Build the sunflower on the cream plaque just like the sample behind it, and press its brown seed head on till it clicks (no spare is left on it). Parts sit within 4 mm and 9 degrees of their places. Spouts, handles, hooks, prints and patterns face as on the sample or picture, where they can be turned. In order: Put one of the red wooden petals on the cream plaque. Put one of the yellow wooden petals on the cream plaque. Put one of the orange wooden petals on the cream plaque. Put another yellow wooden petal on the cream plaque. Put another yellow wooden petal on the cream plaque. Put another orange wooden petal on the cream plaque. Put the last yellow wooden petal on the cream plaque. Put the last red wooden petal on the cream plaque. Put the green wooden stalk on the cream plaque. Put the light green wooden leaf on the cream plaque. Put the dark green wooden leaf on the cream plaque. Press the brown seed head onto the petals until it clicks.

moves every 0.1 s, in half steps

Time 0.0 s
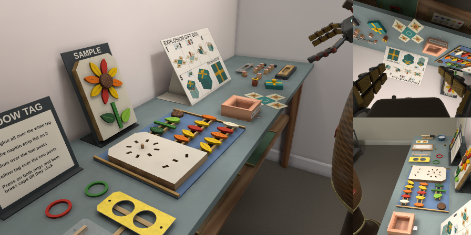C525 R616554497435559549460528413132e656412442

R501496496
R491494491505494497500
R476492482511484494500
R456488471518470486500
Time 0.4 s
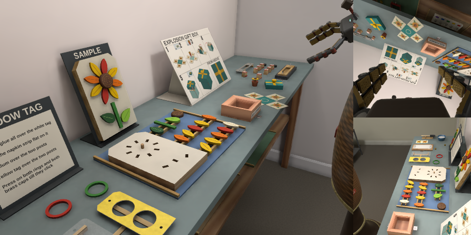C525 R613553495434559546468534412132e654411441

R441486461523460481500
R433484458527454480500
R434484456527452480500
R434484456527452480500
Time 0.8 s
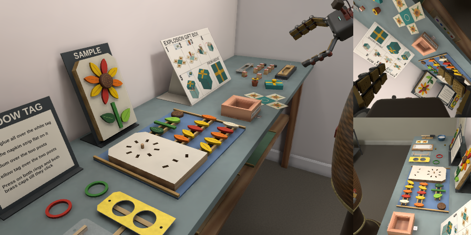C525 R599550487430562535504553415132e647408435

R434482456527454480500
R434484456527452480500
R434484456527452480500
R434484456527452480500
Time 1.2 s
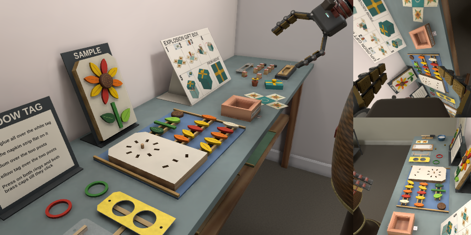C525 R586548479429566525536564432132e639405426

R434482456527452480500
R435482458527452480500
R435484458527454480500
R435486458527454480500
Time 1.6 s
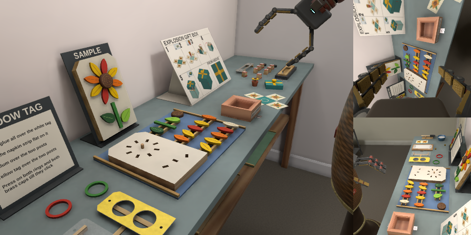C525 R570545469434574515567566467132e635402415

R435484458527452482500
R437482460527452482500
R437482460527452480500
R437484460525452479500
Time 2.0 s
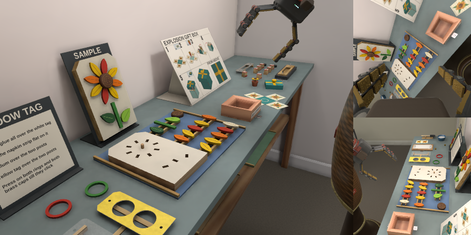C525 R556542461443581509582557507132e632400409

R435484460525454479500
R435484460527454482500
R437484460527452482500
R443484463525456481500
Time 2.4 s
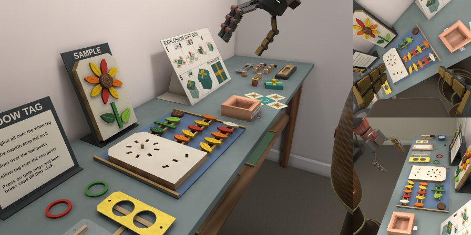C525 R544540453452587508582541540132e625396408

R450486468521462483500
R456486471518466486500
R459486474516468486500
R461484474516468488500
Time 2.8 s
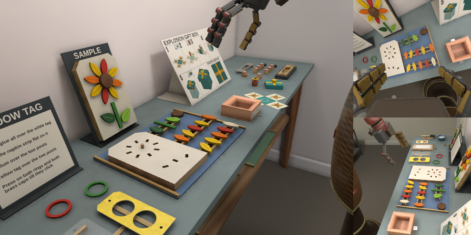C525 R532538446462592510570522568132e617393408

R463486476518470488500
R467488479516474488500
R470490484514478490500
R481492489509486495500
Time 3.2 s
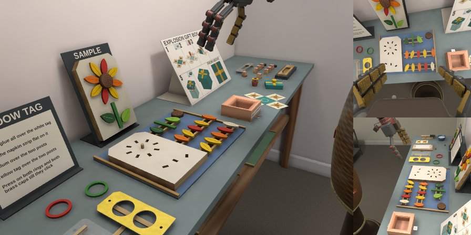C525 R524536442467593514558509581132e612393407

hold
R504496501500498500500
hold
R504498501500500500460
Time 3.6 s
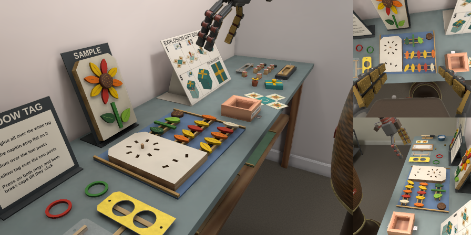C525 R524536442467593514557508582132e612393406

R497514504498500498460
R490540513495500491460
R482572526494500485500
R475598535492500483500
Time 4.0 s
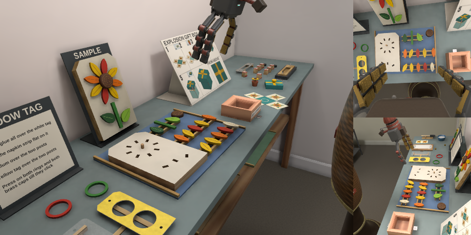C525 R521544444473596511557507582130e602398411

R472614538492498483460
R472618536494498483460
R474616537494500485460
R475614535494500485460
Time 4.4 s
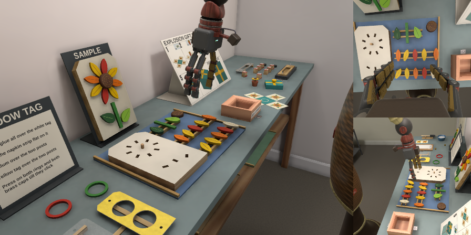C525 R514569452486599506557503582098e578414424

R475616535494498485460
R475618533494498485460
R482600526496500487460
R490566515497500492460
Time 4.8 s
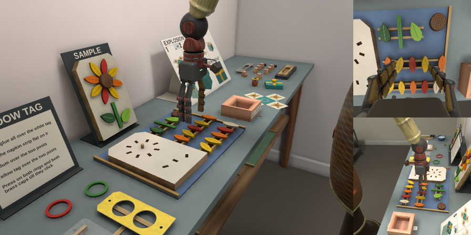C525 R508596460499600500557500582085e561436434

R497530506498500498460
R504508501500500500460
R504498501502500502460
R502496500502500502467
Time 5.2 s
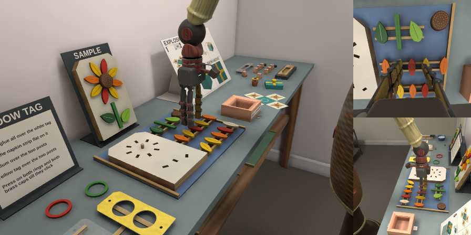C525 R508599460500600500557500582055e558440435

hold
hold
hold
hold
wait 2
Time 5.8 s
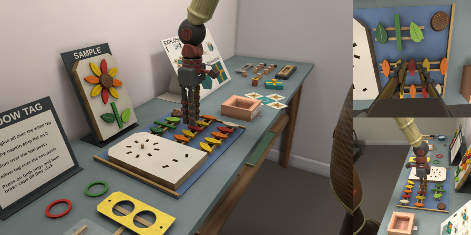C525 R508599460500600500557500582031e558440435

hold
R504494501
R504492501
hold
hold
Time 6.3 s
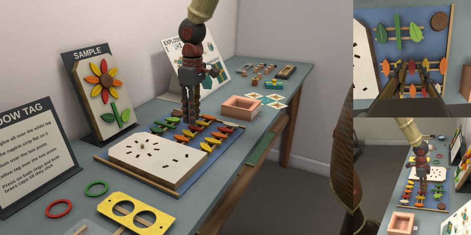C525 R508598460500600500557500582031e559439435

hold
R502506498
R502516498
R502524498
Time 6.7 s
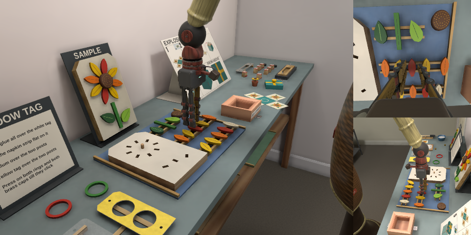C525 R508601460500600500557500582031e558441435

R502524498500500500484
R504518499
R502510500
hold
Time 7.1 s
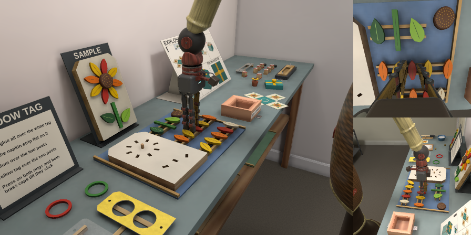C525 R508605460500600500557500582026e556444436

hold
hold
hold
R504482501
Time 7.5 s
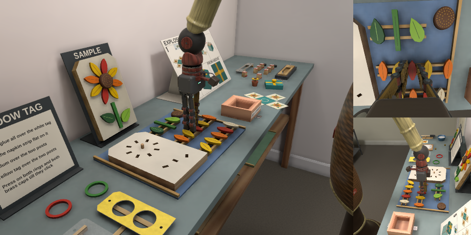C525 R508605460500600500557500582023e556444436

R502466500500502500500
R494448497500504500500
R483442489498506500500
R453440475500514500500
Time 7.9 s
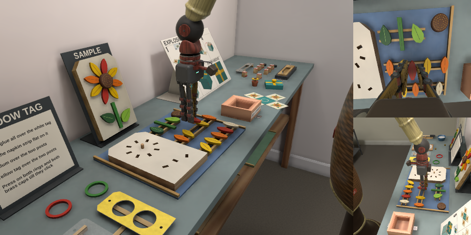C525 R506596459500600500559500581023e559438434

R423446462500520500500
R402462453500522500500
R398482451500522500500
R398498451500522500500
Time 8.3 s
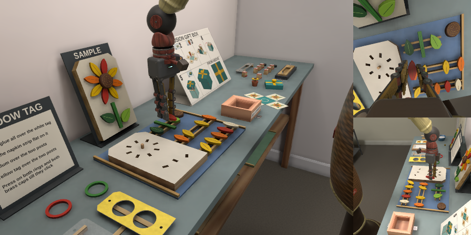C525 R485588448501600500572499569023e553441426

R398508451500522502500
R402522451500522502500
R410534454500522502500
R438538467499518504500
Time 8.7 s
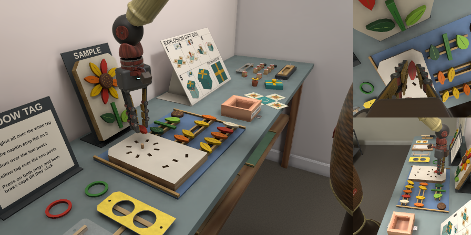C525 R464594438502600500582499557023e543455419

R468530483499510504500
R493514495499504504500
R502502500
hold
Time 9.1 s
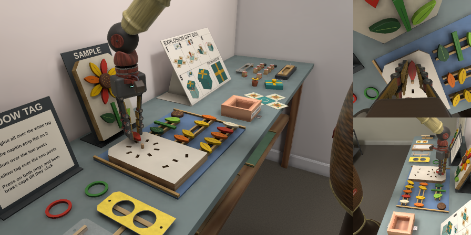C525 R462598437500600500584500554023e541460418

hold
R502502498
R502506498
R504508499
